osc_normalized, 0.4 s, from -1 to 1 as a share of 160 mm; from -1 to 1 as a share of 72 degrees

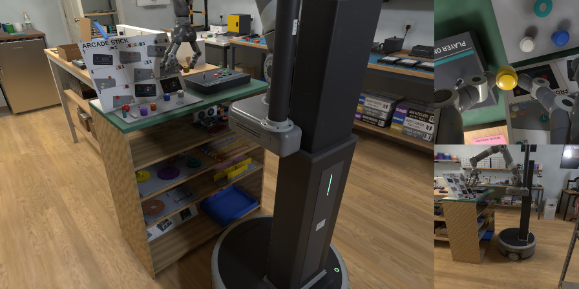R 609 61 1025, 0 0 -100, 22 98 0, 28, tips 0 -27 176, 30 97 175, 0 25 178, -30 104 172. Base. Camera -544 697 1335, 72 -50 -49, -58 -82 -2

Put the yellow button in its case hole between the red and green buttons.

[0.087, -0.598, 0.001, -0.002, 0.003, -0.166, 0.83, 0.000, 0.000, 0.000, 0.000, -0.006, 0.000, 0.000, 0.000, 0.000, 0.000, -0.031, 0.013, 0.000, 0.000, 0.000]
